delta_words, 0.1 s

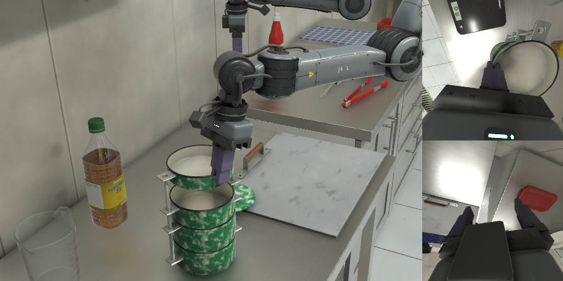R 62 551 1681, 0 100 0, 5 0 100, 94. L -5 556 924, -16 98 -13, -62 0 78, 4. Base. Camera 797, -2 46 89, 100 4 0

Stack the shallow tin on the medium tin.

R right 0 L down 12 tipaway 0 close 4 B500500500
